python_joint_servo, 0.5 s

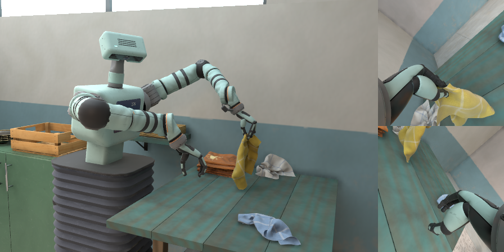R joints 82 69 -79 127 71 -69 84, 462 -137 952, 0 0 -100, 92 40 0, 40, tips 13 13 104, 18 66 105, 4 66 105. L joints 122 65 -117 104 90 -59 96, 575 212 1036, 1 -1 -100, -99 -13 -1, 0, tips 10 -31 105, 18 -40 105, 3 -40 106. Torso joints 245. Base. Camera 919 -1264 1324, -38 91 -16, 92 39 3
right.servo_j([1.428, 1.204, -1.376, 2.221, 1.240, -1.204, 1.472])
right.gripper.move(0.040)
right.move_thumb(0.013, 0.013, 0.104)
right.move_index(0.018, 0.066, 0.105)
right.move_middle(0.004, 0.066, 0.105)
left.servo_j([2.125, 1.137, -2.043, 1.818, 1.572, -1.024, 1.668])
left.gripper.move(0.000)
left.move_thumb(0.010, -0.031, 0.105)
left.move_index(0.018, -0.040, 0.105)
left.move_middle(0.003, -0.040, 0.106)
torso.move(0.245)
base.move(0.000, 0.000, 0.000)

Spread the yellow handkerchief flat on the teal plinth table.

right.move_index(0.018, 0.065, 0.106)
right.move_middle(0.004, 0.065, 0.105)
left.servo_j([2.235, 1.092, -1.986, 1.908, 1.687, -1.109, 1.689])
left.move_thumb(0.019, -0.072, 0.080)
left.move_index(0.013, -0.014, 0.088)
left.move_middle(0.005, -0.025, 0.096)
